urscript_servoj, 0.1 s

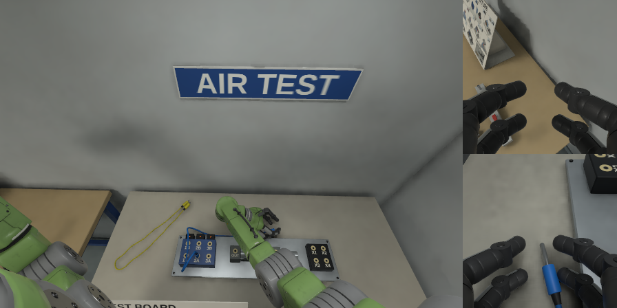R joints -31 20 9 42 94 121 -9, 478 -164 28, 4 -78 -62, -100 -6 0, 25, tips 18 -21 147, 18 20 146, -18 25 148, -18 -21 147. L joints 56 23 32 97 135 128 -136, 416 686 471, 44 62 -65, 82 -57 0, 26, tips 18 21 146, 18 -21 147, -18 -21 147, -18 21 147. Torso joints 840. Base. Camera 113 6 866, 68 2 -73, 3 -100 0
servoj([-0.5339, 0.3575, 0.1494, 0.7289, 1.6383, 2.1150, -0.1657]) # right
rq_move(204) # right
set_thumb([0.018, -0.021, 0.147]) # right
set_index([0.018, 0.020, 0.146]) # right
set_middle([-0.018, 0.025, 0.148]) # right
set_ring([-0.018, -0.021, 0.147]) # right
servoj([0.9735, 0.3929, 0.5613, 1.6968, 2.3583, 2.2293, -2.3688]) # left
rq_move(202) # left
set_thumb([0.018, 0.021, 0.146]) # left
set_index([0.018, -0.021, 0.147]) # left
set_middle([-0.018, -0.021, 0.147]) # left
set_ring([-0.018, 0.021, 0.147]) # left
set_torso([0.840])
set_base([0.000, 0.000, 0.0000])

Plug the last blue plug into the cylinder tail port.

servoj([-0.5409, 0.3523, 0.1463, 0.7371, 1.6382, 2.0857, -0.1591]) # right
set_index([0.018, 0.021, 0.146]) # right
set_ring([-0.018, -0.021, 0.146]) # right
servoj([0.9730, 0.3936, 0.5605, 1.6960, 2.3586, 2.2283, -2.3681]) # left
set_base([0.000, 0.000, -0.0005])
